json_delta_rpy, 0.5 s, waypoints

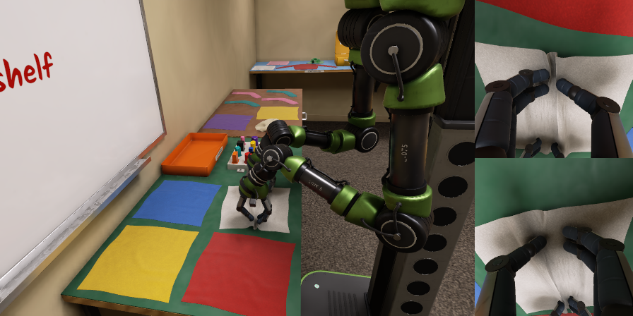R 394 -70 16, -1 0 -100, -100 3 1, 22, tips 0 -19 144, 12 20 146, -12 20 145. L 387 98 15, -1 0 -100, 100 4 -1, 9, tips 0 12 140, 12 -15 143, -12 -13 144. Base. Camera 252 822 614, 22 -86 -46, -98 -21 -6

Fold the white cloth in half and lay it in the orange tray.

{"right": {"position": {"x": -0.6, "y": -0.3, "z": -2.9}, "rotation": {"roll": 0.0, "pitch": -0.4, "yaw": 0.0}, "grip": 0.33, "thumb": {"thumb_x": 0.0, "thumb_y": -10.3, "thumb_z": 1.5}, "index": {"index_x": 0.0, "index_y": 9.6, "index_z": 2.4}, "middle": {"middle_x": 0.0, "middle_y": 5.9, "middle_z": 1.9}}, "left": {"position": {"x": -0.3, "y": 0.0, "z": 0.2}, "rotation": {"roll": 0.1, "pitch": -0.2, "yaw": 0.4}, "grip": 0.00, "thumb": {"thumb_x": 0.0, "thumb_y": -2.7, "thumb_z": 2.0}, "index": {"index_x": 0.0, "index_y": 4.6, "index_z": 1.2}, "middle": {"middle_x": 0.0, "middle_y": 4.6, "middle_z": 0.7}}, "base": {"forward": 0.0, "left": -0.2, "turn_left": 0.0}}
